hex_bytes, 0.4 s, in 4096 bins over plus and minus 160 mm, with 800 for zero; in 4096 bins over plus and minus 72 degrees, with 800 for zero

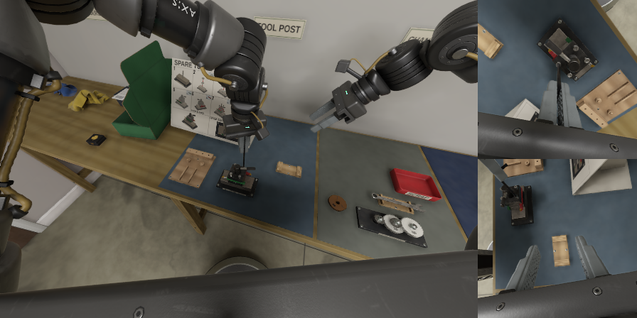R 235 314 397, -56 82 14, 23 0 97, 50. L 15 376 344, 0 100 1, -97 0 -23, 4. Base. Head -4 51. Camera 558, 0 78 62, 100 0 0

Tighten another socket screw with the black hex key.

8008008008008008008B88118337D17F47FD3D3FF4800800800800800
